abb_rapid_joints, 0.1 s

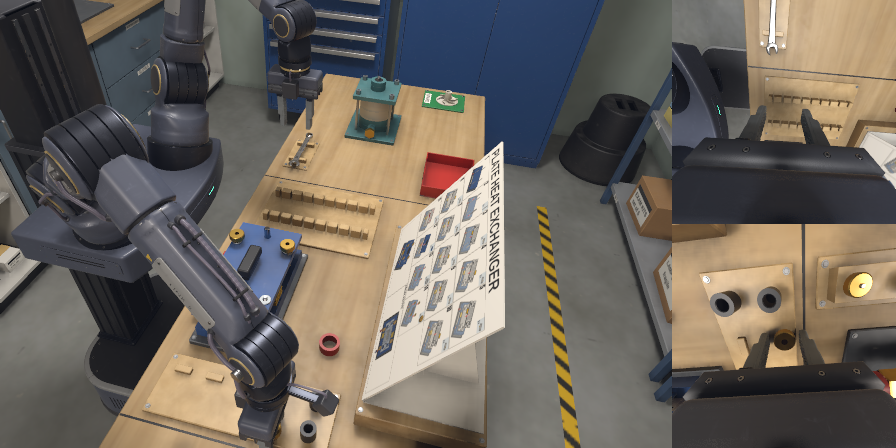R joints 20 45 -13 72 -11 55 -23, 521 -456 24, 0 0 -100, 0 -100 0, 42. L joints -41 12 -24 111 -16 65 115, 371 155 202, 0 0 -100, 100 0 0, 50. Torso joints 482. Base. Camera 668 -753 756, -15 72 -67, 97 24 4
T_ROB_R: MoveAbsJ [19.8,45.2,-12.6,71.8,-10.5,54.8,-22.6], vmax, fine, tool0;
T_ROB_R: g_MoveTo 42.0;
T_ROB_L: MoveAbsJ [-40.6,11.6,-23.8,111.5,-16.2,64.6,114.9], vmax, fine, tool0;
T_ROB_L: g_MoveTo 49.9;
Set_torso [481.8];
Set_base [0.0,0.0,0.0];

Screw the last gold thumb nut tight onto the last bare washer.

T_ROB_R: MoveAbsJ [19.9,44.8,-12.5,72.3,-10.5,54.2,-22.8], vmax, fine, tool0;
T_ROB_R: g_MoveTo 2.0;
Set_base [0.1,0.0,0.0];
